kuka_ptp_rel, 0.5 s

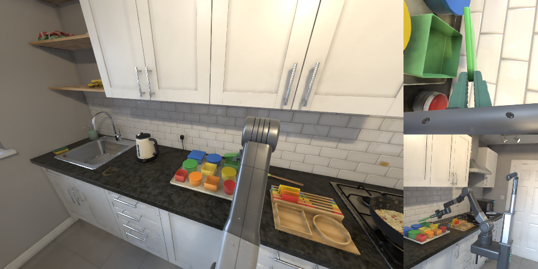R joints 9 47 70 86 30 167, 785 -10 158, 82 38 -43, 38 20 90, 8. Torso joints 524. Base. Camera -78 24 691, 88 25 -40, 27 -96 0

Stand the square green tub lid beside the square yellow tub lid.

PTP_REL {A1 1.83, A2 -4.67, A3 -2.15, A4 -14.00, A5 6.30, A6 -16.73}
GRIP(0.5)
